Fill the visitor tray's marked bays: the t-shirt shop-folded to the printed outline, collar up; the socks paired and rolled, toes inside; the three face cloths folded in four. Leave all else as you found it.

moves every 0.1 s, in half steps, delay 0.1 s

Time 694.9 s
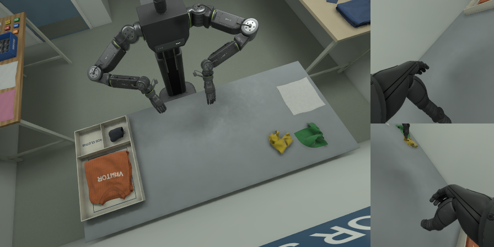C570 R450747371503600496567495426046t513511604i518569606m503568605r490569602l477571592e356704407 L526747389501600495484505599081t513524595i518397596m503396596r490397594l476400576e579679452

B503576499
B503576499
B504575499
B504575500
B503575500
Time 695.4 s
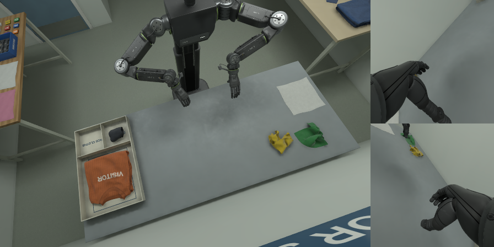C570 R489747381503600496567495426046t513511604i518569606m503568605r490569602l477571592e395704417 L565747399501600495484505599081t513524595i518397596m503396596r490397594l476400576e618679461

B503574499
B504573499
B504572499
B503571499
B503570499
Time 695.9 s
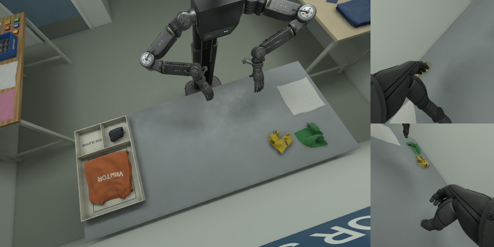C570 R527747391503600496567495426046t513511604i518569606m503568605r490569602l477571592e433704427 L603747408501600495485505599081t513524595i518397596m503396596r490397594l476400576e656679471

B503569499
B503567499
B503565499
B503564499
B503562499
